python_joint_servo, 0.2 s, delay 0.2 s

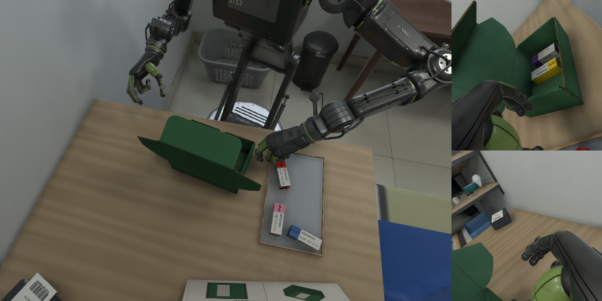R joints -10 25 -7 138 9 -56 90, 439 -164 182, 55 69 -47, 78 -63 -1, 57, tips 15 11 124, 23 82 126, 6 83 125, -10 41 66, -22 39 60. L joints 27 74 -41 120 81 -43 -29, 415 249 120, 21 -1 -98, -48 87 -11, 51, tips 14 -14 124, 24 -80 126, 7 -80 126, -10 -40 66, -21 -39 60. Torso joints 434. Base. Camera 778 271 798, -41 -20 -89, -48 88 2
right.servo_j([-0.170, 0.433, -0.129, 2.412, 0.150, -0.972, 1.565])
right.gripper.move(0.057)
right.move_thumb(0.015, 0.011, 0.124)
right.move_index(0.023, 0.082, 0.126)
right.move_middle(0.006, 0.083, 0.125)
right.move_ring(-0.010, 0.041, 0.066)
right.move_little(-0.022, 0.039, 0.060)
left.servo_j([0.469, 1.286, -0.715, 2.092, 1.406, -0.745, -0.499])
left.gripper.move(0.051)
left.move_thumb(0.014, -0.014, 0.124)
left.move_index(0.024, -0.080, 0.126)
left.move_middle(0.007, -0.080, 0.126)
left.move_ring(-0.010, -0.040, 0.066)
left.move_little(-0.021, -0.039, 0.060)
torso.move(0.434)
base.move(0.000, 0.000, 0.000)

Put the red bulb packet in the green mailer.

right.move_thumb(0.015, 0.011, 0.125)
right.move_middle(0.006, 0.082, 0.125)
right.move_little(-0.021, 0.039, 0.060)
left.servo_j([0.336, 1.424, -0.720, 2.025, 1.533, -0.558, -0.622])
left.gripper.move(0.057)
left.move_thumb(0.014, -0.011, 0.124)
left.move_index(0.024, -0.083, 0.126)
left.move_middle(0.007, -0.083, 0.126)
